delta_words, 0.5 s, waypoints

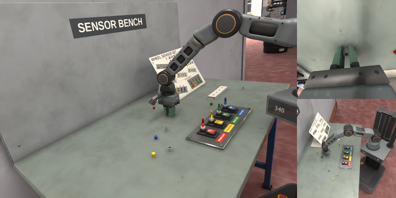R 55 419 906, 0 100 0, -74 0 67, 16. Base. Camera 435, -4 34 94, 99 13 0

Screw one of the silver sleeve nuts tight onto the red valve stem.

R right 1 up 9 near 1 tipaway 0 close 16 B500500500
